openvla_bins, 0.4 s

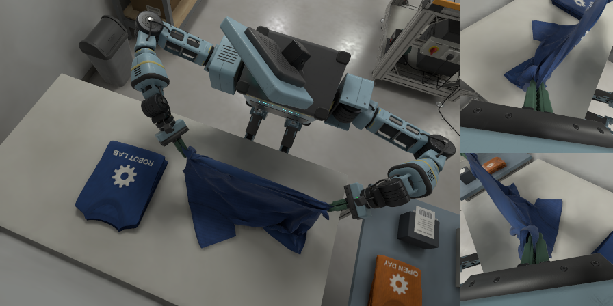R -168 3 1028, 46 81 37, -76 57 -30, 3. L 355 194 957, -70 35 62, -9 -90 42, 3. Base. Camera 1159, 4 -42 -91

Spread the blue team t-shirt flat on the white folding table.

144 108 191 138 100 99 0 143 107 192 124 154 155 0 128 128 128
